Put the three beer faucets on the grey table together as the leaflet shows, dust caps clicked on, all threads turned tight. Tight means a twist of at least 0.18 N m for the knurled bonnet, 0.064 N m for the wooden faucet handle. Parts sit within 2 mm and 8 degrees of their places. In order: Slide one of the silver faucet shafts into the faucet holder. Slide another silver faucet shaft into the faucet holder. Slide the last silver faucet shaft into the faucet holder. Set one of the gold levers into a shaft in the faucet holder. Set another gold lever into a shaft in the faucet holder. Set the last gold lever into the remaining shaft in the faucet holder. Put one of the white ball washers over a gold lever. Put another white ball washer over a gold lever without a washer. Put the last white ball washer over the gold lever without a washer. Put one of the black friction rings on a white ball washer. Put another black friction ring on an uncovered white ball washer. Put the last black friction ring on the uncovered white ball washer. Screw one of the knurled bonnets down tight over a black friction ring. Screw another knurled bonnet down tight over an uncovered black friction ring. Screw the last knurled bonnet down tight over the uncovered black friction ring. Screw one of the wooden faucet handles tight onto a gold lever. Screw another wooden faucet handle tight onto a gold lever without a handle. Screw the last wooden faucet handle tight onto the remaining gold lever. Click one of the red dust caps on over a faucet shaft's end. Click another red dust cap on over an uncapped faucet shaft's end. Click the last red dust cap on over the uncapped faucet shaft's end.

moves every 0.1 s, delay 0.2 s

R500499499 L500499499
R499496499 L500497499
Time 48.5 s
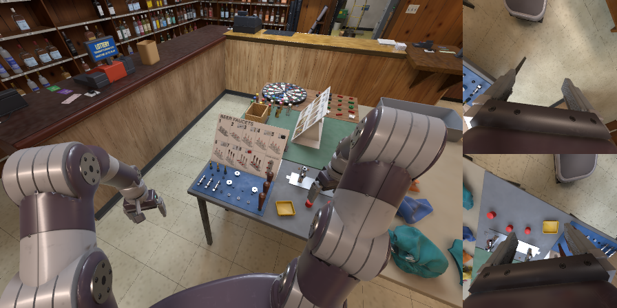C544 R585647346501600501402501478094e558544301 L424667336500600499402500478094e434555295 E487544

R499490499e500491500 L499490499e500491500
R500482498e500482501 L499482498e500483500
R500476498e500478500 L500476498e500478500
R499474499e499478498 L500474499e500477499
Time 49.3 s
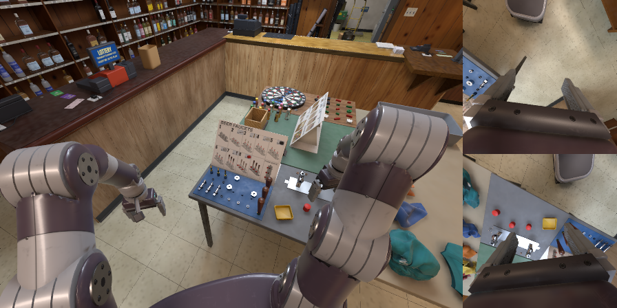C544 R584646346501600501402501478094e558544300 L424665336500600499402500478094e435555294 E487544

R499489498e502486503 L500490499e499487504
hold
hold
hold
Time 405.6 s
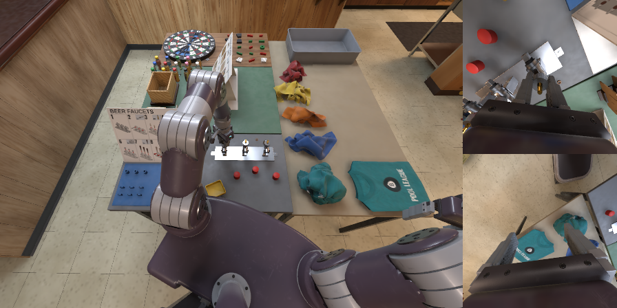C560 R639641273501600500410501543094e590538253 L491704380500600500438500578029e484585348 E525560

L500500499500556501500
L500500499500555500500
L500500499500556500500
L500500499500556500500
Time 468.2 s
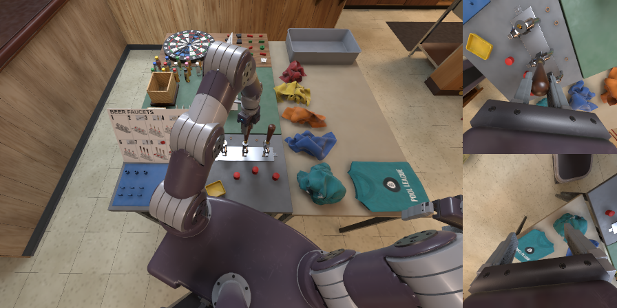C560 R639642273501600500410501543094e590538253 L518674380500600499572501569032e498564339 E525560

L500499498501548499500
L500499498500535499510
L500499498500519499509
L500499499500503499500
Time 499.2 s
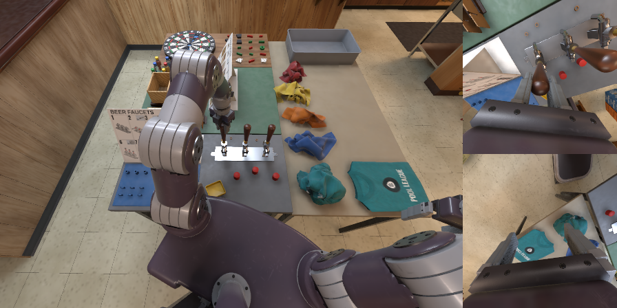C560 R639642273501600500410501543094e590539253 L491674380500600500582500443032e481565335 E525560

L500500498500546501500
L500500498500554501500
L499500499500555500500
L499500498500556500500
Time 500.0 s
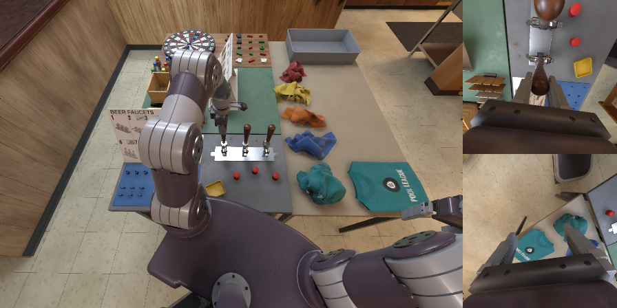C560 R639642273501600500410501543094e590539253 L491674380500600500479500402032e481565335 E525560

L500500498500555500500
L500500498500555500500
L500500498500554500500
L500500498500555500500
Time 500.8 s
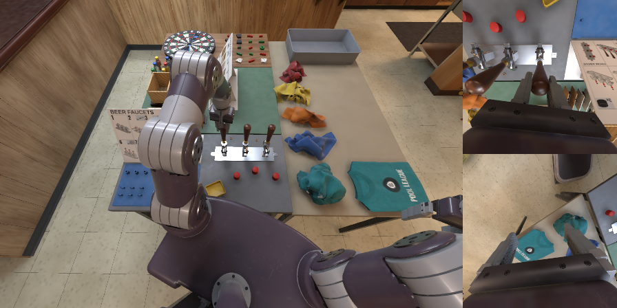C560 R639642273501600500410501543094e590539253 L491674380500600500405500531032e481565334 E525560

L499500498500554501500
L499500498500554501500
L499500498500555501500
L499500498500555501500
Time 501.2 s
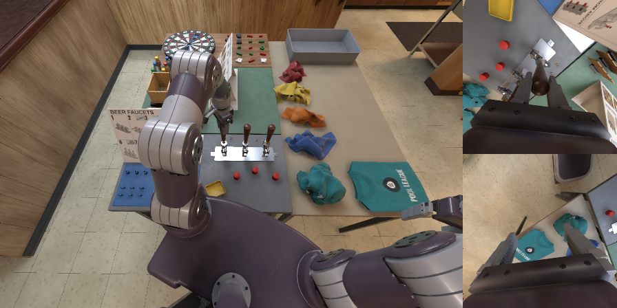C560 R639642273501600500410501543094e590539253 L491674380500600500458500591032e481565335 E525560

L499500498500555500500
L499500498500555500500
L499500498500555500500
L499500498500554500500
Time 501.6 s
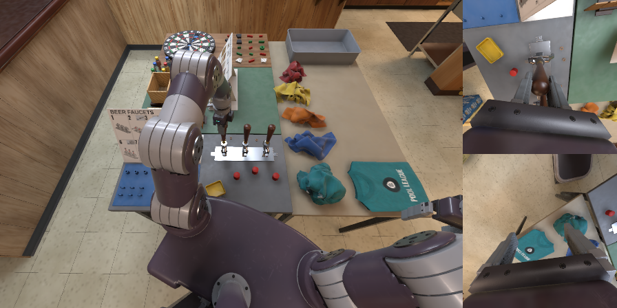C560 R639642273501600500410501543094e590539253 L491674380500600499540501592032e481565335 E525560

L499500498501552500500
L499500499501544500500
L499500499500533500510
L499500498500518500509
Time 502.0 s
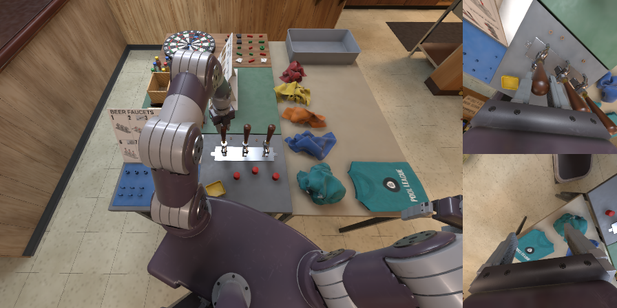C560 R639642273501600500410501543094e590539253 L491674380500600500594500533032e481565335 E525560

L500499499500502500500
L500499500500478500500
L499499500500456500500
L499499500501447500500
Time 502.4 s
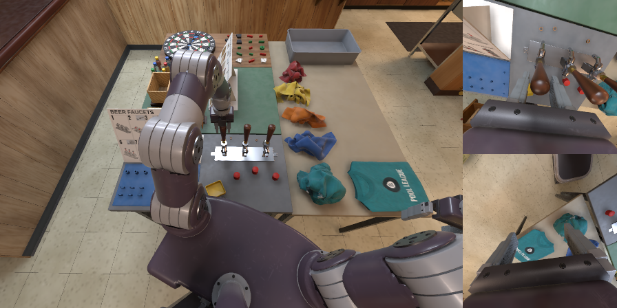C560 R639642273501600500410501543094e590539254 L491674380500600499600500504041e481565335 E525560

L499499499501445499500
L499499499500445499500
L499499499500446500500
L499500499500445500500
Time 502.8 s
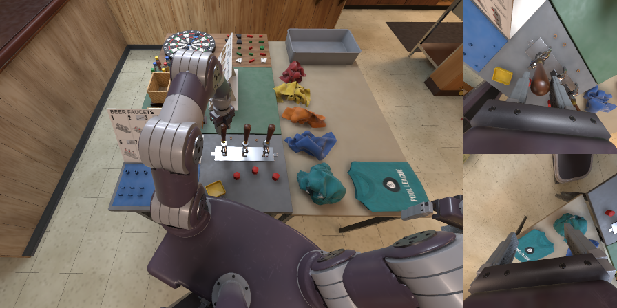C560 R639642273501600500410501543094e590539253 L491674380500600500571500571041e481565335 E525560

Re501500500 L499500499500445499500e499503498
L499499499500446499500
L499498499500446500500
L500499499500445500500
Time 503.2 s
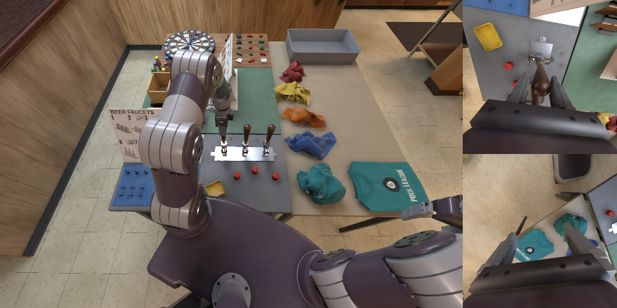C560 R639642273501600500410501543094e590539253 L490674380500600500495500600041e481565335 E525560

L500500500500445499500
L499499500500446499500
L499499499500445499500
L499499499500446500500
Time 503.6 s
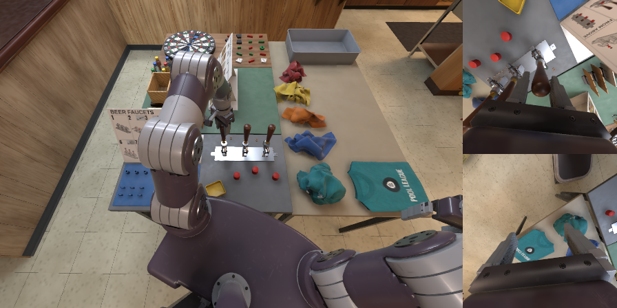C560 R639642273501600500410501543094e590539254 L491674380500600500423500564041e481565335 E525560

L499499499500446500500
L499500499500446499500
L499500499500445499500
L499499499500445500500
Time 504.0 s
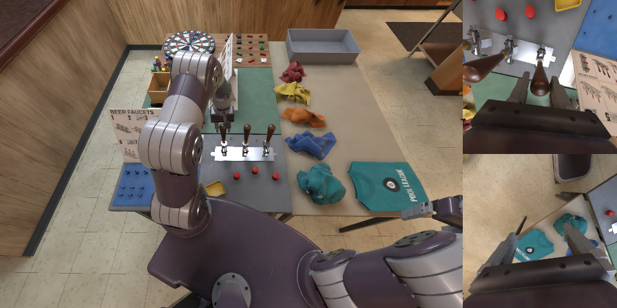C560 R639642273501600500410501543094e590539254 L491674380499600500401499485041e481565335 E525560

L499499499500446500500
L499499499501446499500
L499499499501445499500
L500499499500446499500
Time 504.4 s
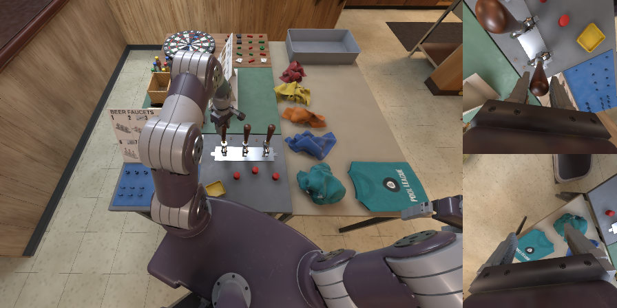C560 R639642273501600500410501543094e590539254 L491674380499600499444499417041e481565335 E525560

L500499499500445500500
L499500500500446500500
L499500500500448500500
L499499499501456500500
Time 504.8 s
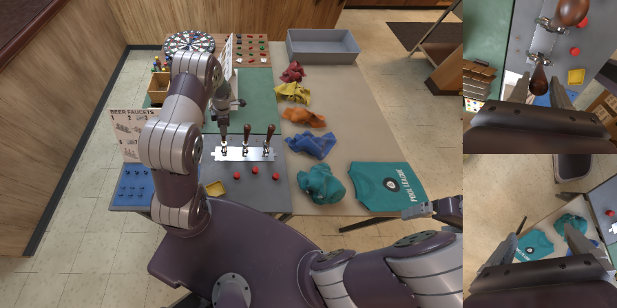C560 R639642273501600500410501543094e590539254 L491674380500600500525500403041e481565335 E525560

L499499499501467500487
L499499499500482499500
L500499499500494500500
hold
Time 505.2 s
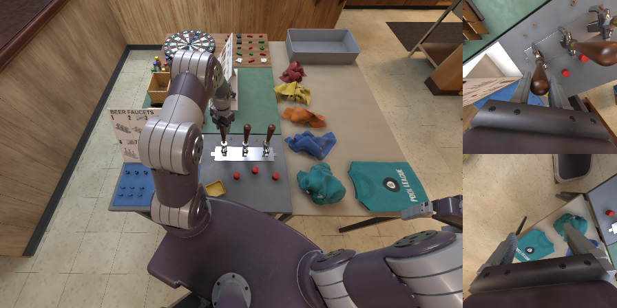C560 R639642273501600500410501543094e590539253 L490674380499600500579500439033e481565335 E525560

L500499499500500500495
hold
hold
L500499499500524500500
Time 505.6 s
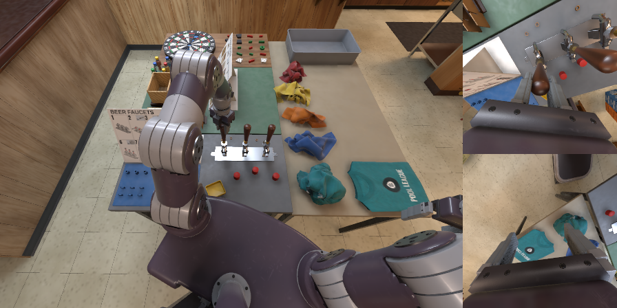C560 R639642273501600500410501543094e591539253 L491674380500600500583500444033e481565335 E525560

L500499499500547500500
L500499498500554500500
L500499498500554500500
L500499498500555500500
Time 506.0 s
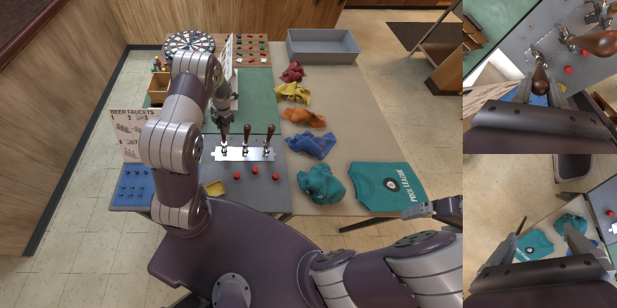C560 R639642273501600500410501543094e591539253 L491674380500600500558500419033e481565335 E525560

L500499498500554500500
L500499498500555501500
Re500500501 L500499498500554501500e500503498
L500499498500554500500
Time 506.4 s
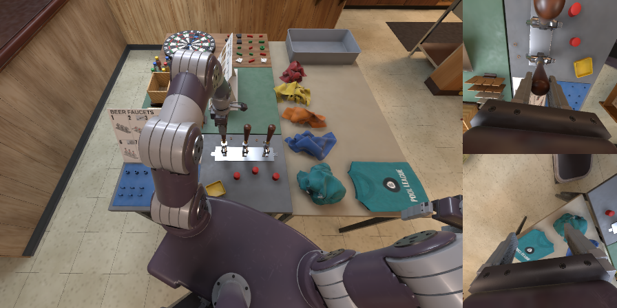C560 R639642273501600500410501543094e591539253 L491674380500600500479500402033e481565335 E525560

L500499497500554500500
L500499497500554500500
L500499497500554501500
L500499497500554501500
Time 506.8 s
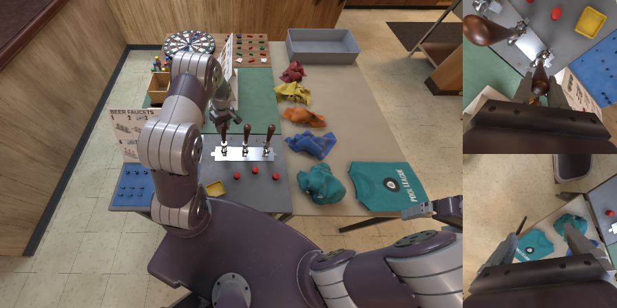C560 R639642273501600500410501543094e591539253 L491674380500600500413500450033e481565334 E525560

L499499497499555501500
L499499497499555501500
L499499497500555501500
L499499497500554501500
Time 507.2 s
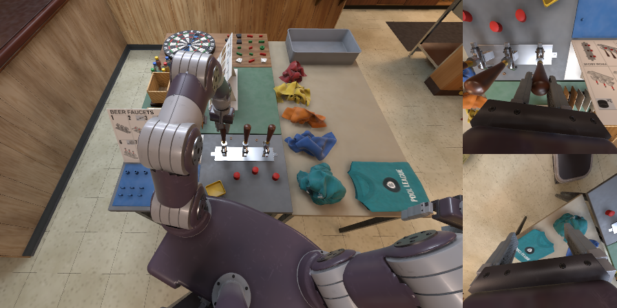C560 R639642273501600500410501543094e590539253 L491674380500600500405500530033e481565334 E525560

L499499498500555501500
L499499498500555501500
L498499498501555501500
L498499498501554501500
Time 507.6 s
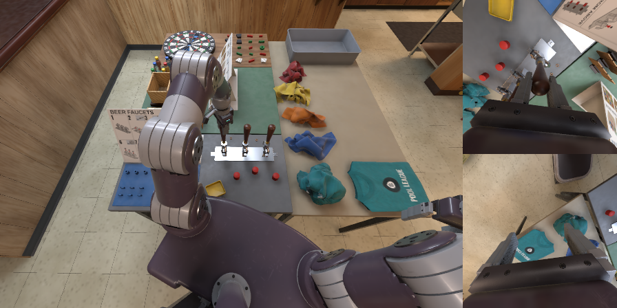C560 R639642273501600500410501543094e590538253 L491674380500600499458501591033e481565335 E525560

L499499498500554500500
L499499498500554500500
L499499498500554500500
L499499499500555500500
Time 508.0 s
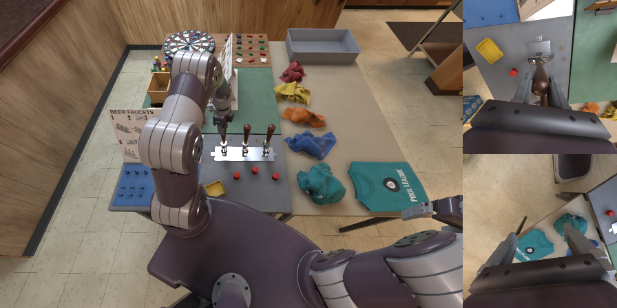C560 R639642273501600500410501543094e590539253 L491674380500600499540501591033e481565335 E525560

L499499499501552500500
L499499499501544500500
L499499499500533500510
L499499499500518500509
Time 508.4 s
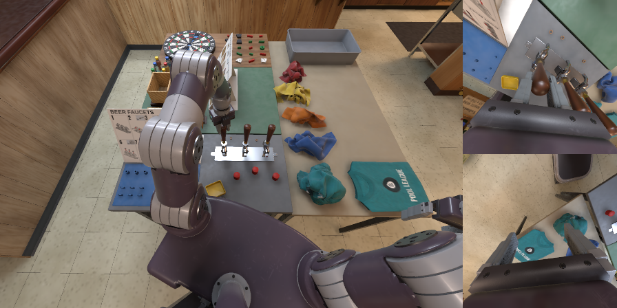C560 R639642273501600500410501543094e590539253 L491675380500600500594500533033e481565335 E525560

L499499499500502500500
L499499499500478500500
L499499499501456500500
L500500499501447500500
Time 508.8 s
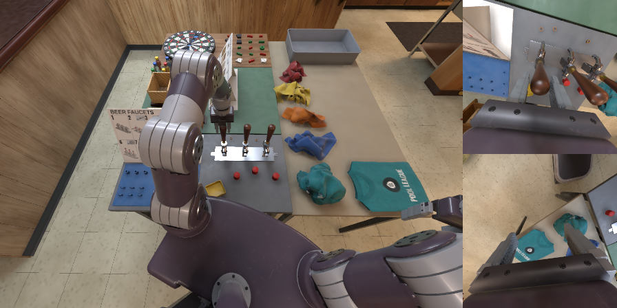C560 R639642273501600500410501543094e590539254 L491674380500600499600500504042e481565335 E525560

L500500499500446499500
L499499499500446499500
L499499499500445499500
L499499499500446500500
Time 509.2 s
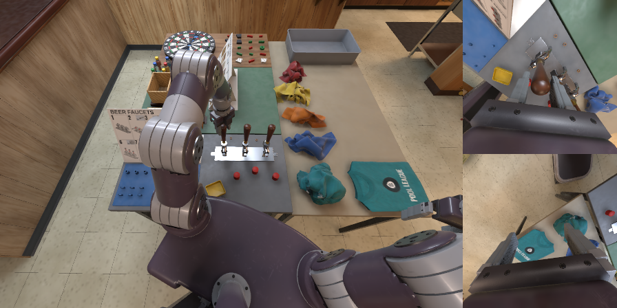C560 R639642273501600500410501543094e590539254 L491675380500600500571500570042e481565335 E525560

Re501500500 L499499499500446500500e500504498
L499500499500446499500
L499499500500445499500
L499499500500445500500
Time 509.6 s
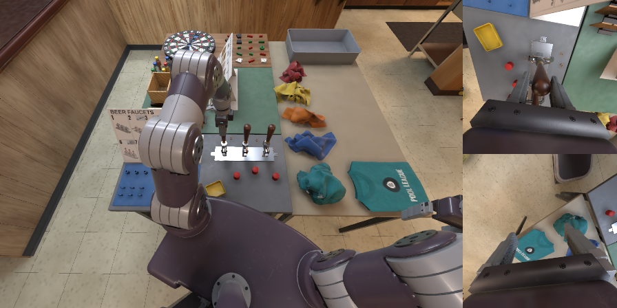C560 R639642273501600500410501543094e591539254 L491675380500600500495500600042e481565334 E525560

L499499499500446500500
L499499499500445499500
L499499500500445499500
L500499499500446499500
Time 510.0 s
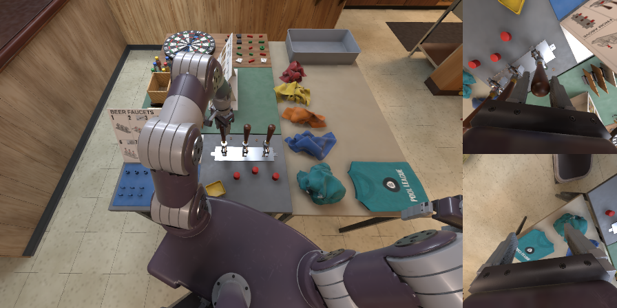C560 R639642273501600500410501543094e591539254 L491675380499600500423500564042e481566334 E525560

L500499499500445500500
L499499499500446500500
L499500499500446499500
L499500499501445499500
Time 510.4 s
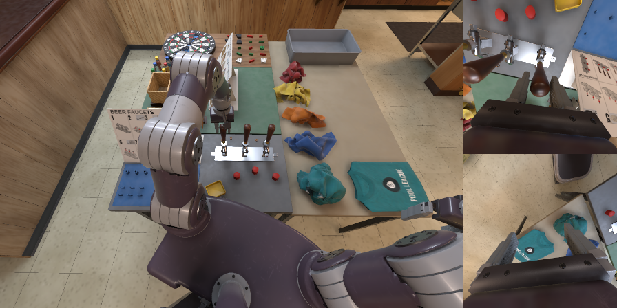C560 R639642273501600500410501543094e591539254 L491675380500600500401499485042e481565335 E525560

L499499499500446500500
L499499499500445500500
L499499499500445499500
L499500499500445499500
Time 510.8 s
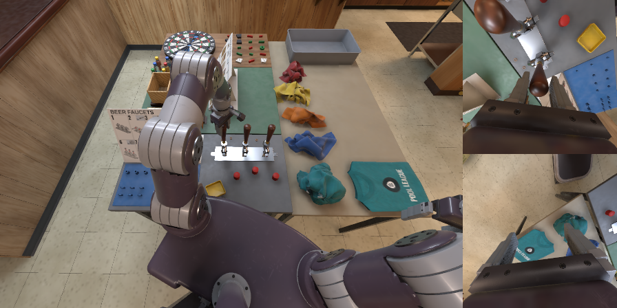C560 R639642273501600500410501543094e591539254 L491675380500600500444499417042e481565335 E525560

L499499499500445500500
L499499499501445500500
L500499499501448500500
L500499499500457500500
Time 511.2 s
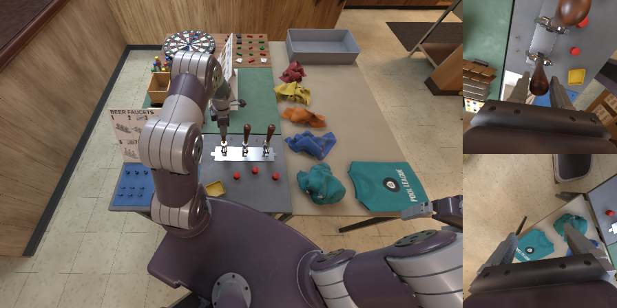C560 R639642273501600500410501543094e591539254 L490675380500600499525499403042e481565335 E525560

L499499500500467499487
L499500500500482499500
L499500499500494500500
hold
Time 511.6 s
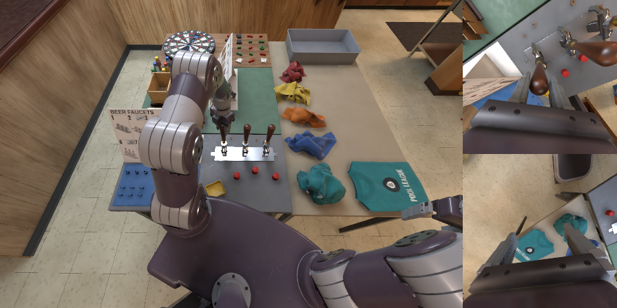C560 R639642273501600500410501543094e590539254 L491674380500600500579500439033e481565335 E525560

hold
L500500498500523500500
L500500498500546500500
L500500499500553500500
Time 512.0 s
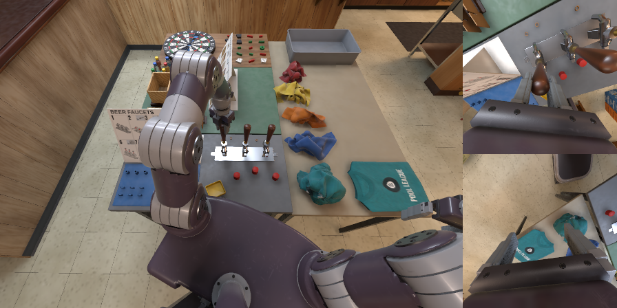C560 R639642273501600500410501543094e591539254 L490674380500600500583500444033e481565335 E525560

L500500498500553501500
L500500498500554501500
L500500498500554500500
L500500498500554500500
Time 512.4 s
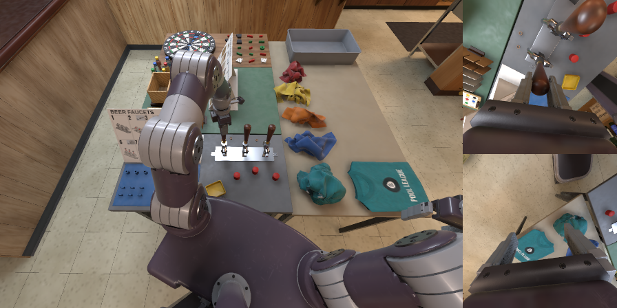C560 R639642273501600500410501543094e591539253 L491674380500600500523500403033e481565335 E525560

L500500498500555500500
L500500498500554500500
L500500498500554500500
L500500498500553501500
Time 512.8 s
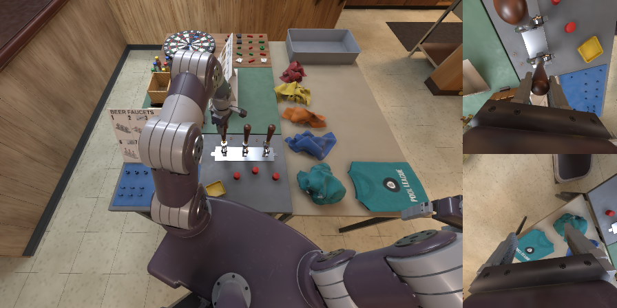C560 R639642273501600500410501543094e591539253 L491675380500600500444500417033e481565335 E525560

L500500498500554501500
Re500500501 L499500497500554500500e500503498
L499500497500553500500
L499500497500554501500
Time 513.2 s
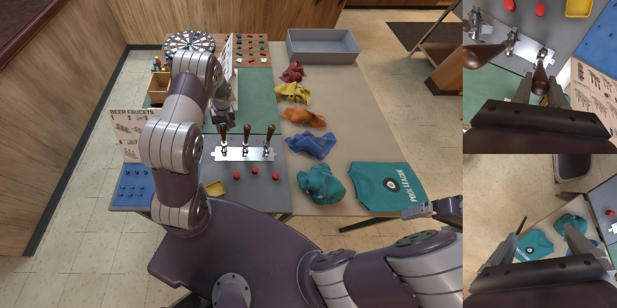C560 R639642273501600500410501543094e591538253 L491675380500600500401500484033e481565335 E525560

L499500498500554501500
L499500498500554501500
L499500498500554501500
L499500498500553501500
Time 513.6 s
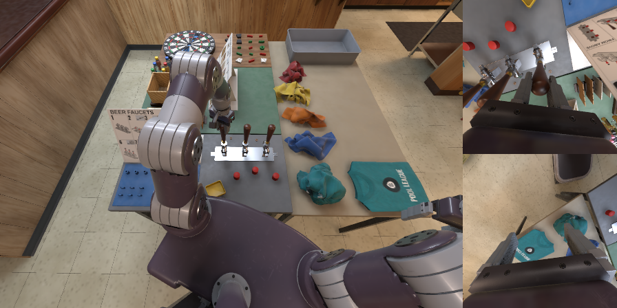C560 R639642273501600500410501543094e590538253 L491675380501600500421500561033e481565334 E525560

L499500498500552501500
L499500498500543501500
L499500498501535501500
L499500498501531500500
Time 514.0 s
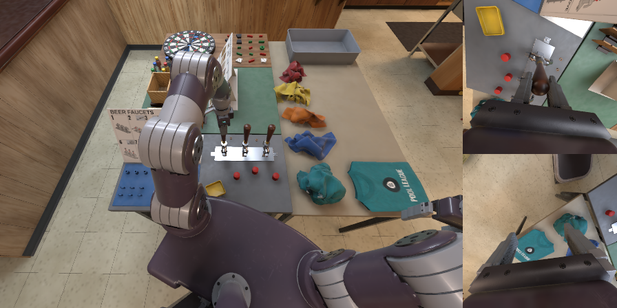C560 R639642273501600500410501543094e590538253 L491675380500600499489501599033e481566335 E525560

L499500498500530500500
L499500498500529500500
L499500498500529500500
L499500498500530500500
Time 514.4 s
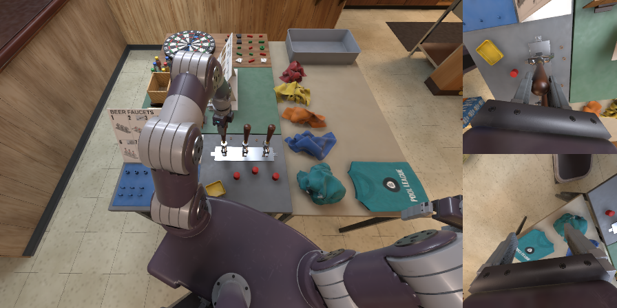C560 R639642273501600500410501543094e590538253 L491675380500600500539500592033e481565335 E525560

L499500498500529500500
L499500499500521500500
L499499499500500500500
hold
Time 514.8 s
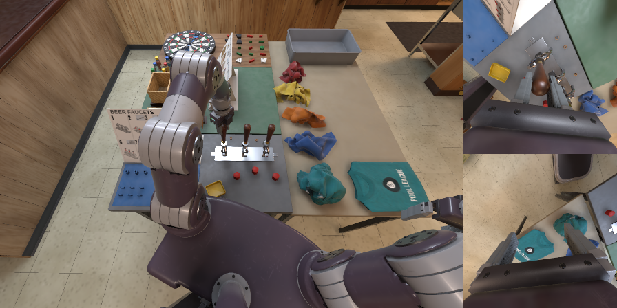C560 R639642273501600500410501543094e590538253 L491675380500600500575500567033e481565335 E525560

hold
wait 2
L499499499500501500500
L499499499500507500500
L499499499500513500500
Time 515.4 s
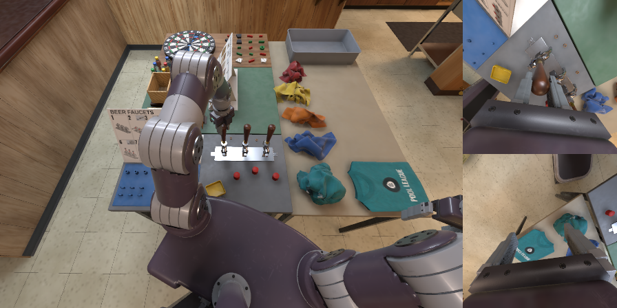C560 R639642273501600500410501543094e590538253 L491675380500600500575500566033e481565335 E525560

L499499499500516500500
L499499499500517500500
L499499499500511500500
hold
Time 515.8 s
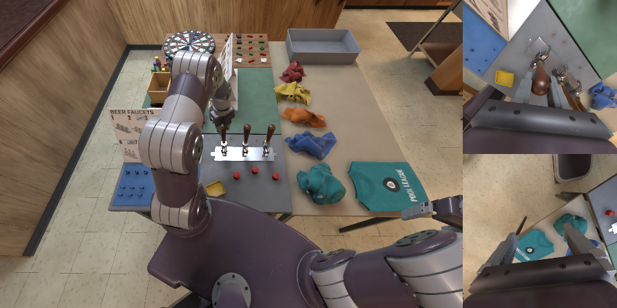C560 R639642273501600500410501543094e590538253 L491675380500600499584500554033e481565335 E525560

hold
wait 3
L499499498
hold
hold
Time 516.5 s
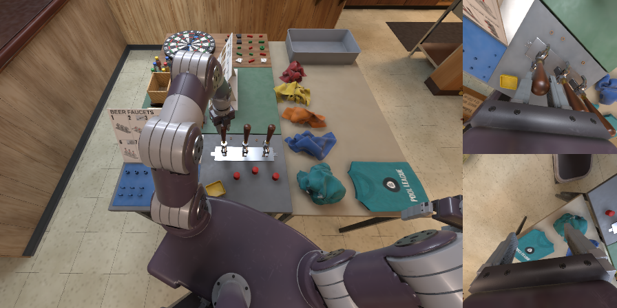C560 R639642273501600500410501543094e590538254 L491675380500600499589500545033e481565335 E525560

L499498499500501500517
hold
L499499499
hold
hold
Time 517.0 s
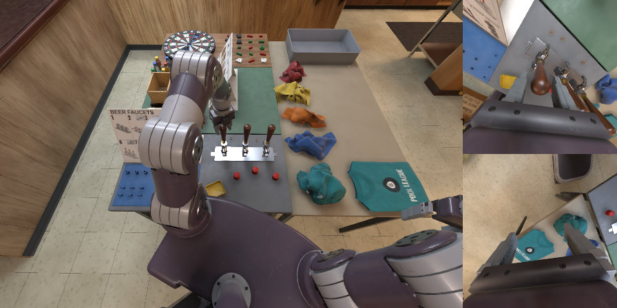C560 R639642273501600500410501543094e590538253 L491675380500600500589500545050e481565335 E525560

hold
hold
L499486499
L499474498500498500510
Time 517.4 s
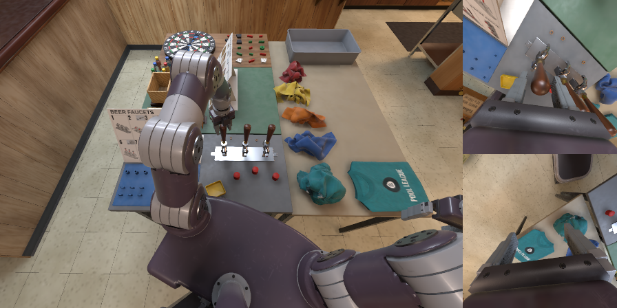C560 R639642273501600500410501543094e591539254 L491675380500600500589500545050e481565335 E525560

L501471494501492500500
L503475489501483499500
L506484484500470499500
L508495480500458498500
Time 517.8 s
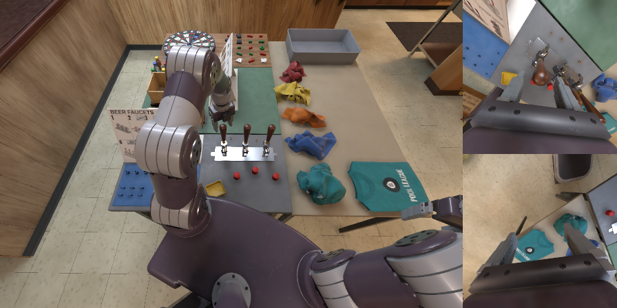C560 R639642273501600500410501543094e591538253 L491666379500600500587500549060e481560331 E525560

L509501478501453498500
L510502477501452498500
L510502476500452497500
L509501476500453497500
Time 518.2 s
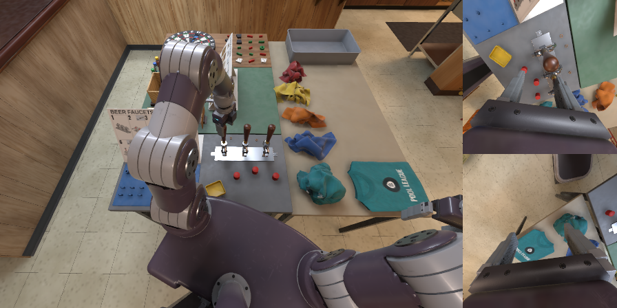C560 R639642273501600500410501543094e591539254 L494663372501600502547497588060e481555324 E525560

L509502477500453497500
L511503479500453496500
L512506480500452495500
L514509482500456495500
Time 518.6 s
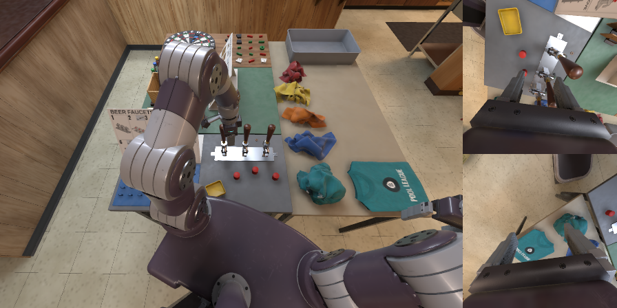C560 R639642273501600500410501543094e591539254 L499664362502600505476496597060e483552318 E525560

L524519482503474494500
L536531482507494493500
L542539486509504492500
Re501500500 L545543490509507491500e528536503
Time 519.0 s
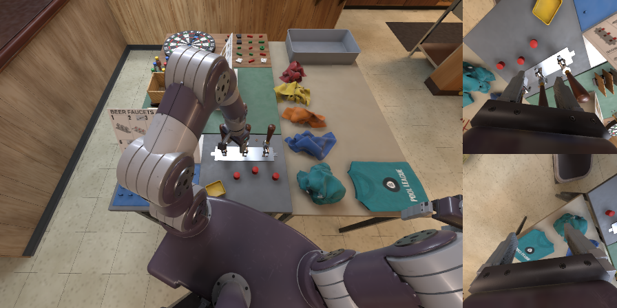C560 R639642273501600500410501543094e591539254 L507669354505599509426497567060e488553315 E525560

Re501500500 L546543492509508491500e528541501
Re500500501 L547542491509508491500e530543500
L548541490508507489500
L545540490507506489500
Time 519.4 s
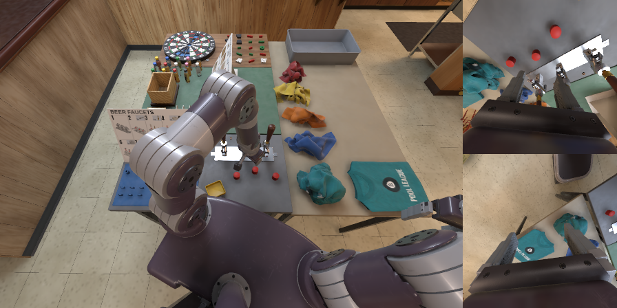C560 R639642273501600500410501543094e590538254 L525688350517596521431496572060e500567318 E525560

L538535492506505490500
L532530494505504491500
L524523495503503493500
L517517496502503494500
